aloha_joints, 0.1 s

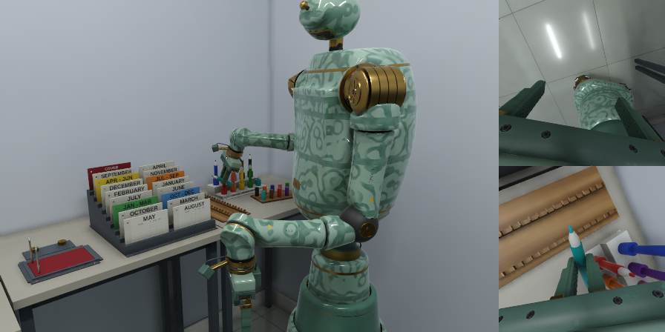R joints -25 37 28 115 58 -90 7, 308 -539 897, 35 -25 -90, 21 -92 34, 15. L joints 2 -1 2 98 39 -119 38, 355 247 775, 0 0 -100, 0 -100 0, 110. Torso joints 412. Base. Camera 474 1031 1321, -17 -96 -23, -98 18 -1
[0.042, -0.017, 0.035, 1.710, 0.688, -2.076, 0.667, 1.00, -0.441, 0.651, 0.486, 2.004, 1.007, -1.569, 0.117, 0.13, 0.412, 0.000, 0.000, 0.000]

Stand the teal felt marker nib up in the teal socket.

[0.042, -0.017, 0.034, 1.710, 0.687, -2.075, 0.667, 1.00, -0.623, 0.533, 0.682, 2.054, 1.032, -1.313, -0.062, 0.00, 0.412, 0.000, 0.000, 0.000]
